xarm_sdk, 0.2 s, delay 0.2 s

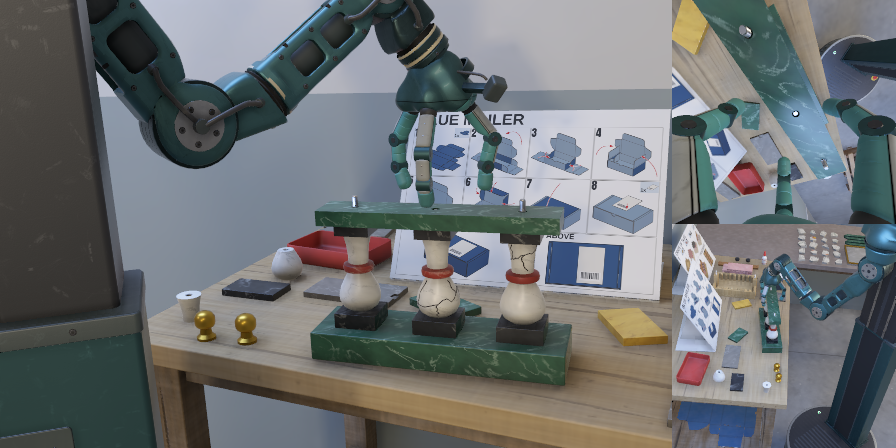R 170 -472 226, 1 0 -100, 6 100 0, 101, tips 0 -59 153, 51 29 153, -51 29 153. Base. Camera -714 -151 428, 95 -20 -25, -22 -97 -6
arm.set_servo_cartesian([170.5, -472.2, 225.9, 179.9, 0.3, 176.3])
arm.set_gripper_position(582)
arm.move_thumb(0.0, -59.1, 152.6)
arm.move_index(50.9, 29.4, 152.8)
arm.move_middle(-51.0, 29.4, 152.8)
base.move(0.0, 0.0, 0.0)

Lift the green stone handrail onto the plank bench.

arm.set_servo_cartesian([170.1, -471.1, 193.4, 179.9, 0.3, 176.3])
arm.set_gripper_position(432)
arm.move_thumb(0.0, -45.3, 152.7)
arm.move_index(39.1, 22.3, 152.8)
arm.move_middle(-39.1, 22.3, 152.8)
base.move(0.3, 0.0, 0.0)
